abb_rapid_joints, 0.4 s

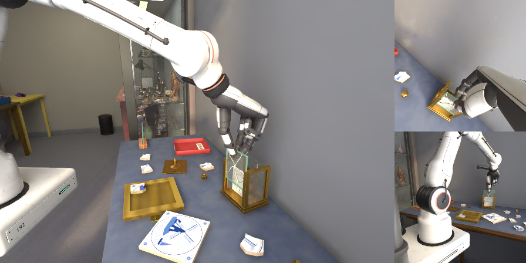R joints -1 20 96 24 38 -62, 719 105 177, 4 3 -100, 87 49 4, 0, tips 21 55 176, 33 75 178, 9 75 177, -14 60 80, -31 60 73. Torso joints 508. Base. Camera 627 -439 398, -4 95 -30, 100 4 -1
MoveAbsJ [-1.4,19.8,96.3,24.5,37.8,-61.6], vmax, fine, tool0;
g_MoveTo 0.0;
Set_thumb [21.4,55.2,176.1];
Set_index [33.5,74.8,178.0];
Set_middle [8.6,75.0,177.4];
Set_ring [-14.0,60.0,79.8];
Set_little [-31.1,59.6,72.5];
Set_torso [507.7];
Set_base [0.0,0.0,0.0];

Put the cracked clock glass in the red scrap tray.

MoveAbsJ [-1.5,17.5,92.2,17.8,44.2,-57.4], vmax, fine, tool0;
g_MoveTo 0.1;
Set_thumb [22.5,68.6,171.7];
Set_index [31.9,68.9,175.6];
Set_middle [8.1,68.6,174.2];
Set_ring [-14.1,60.3,79.4];
Set_little [-30.5,59.6,72.5];
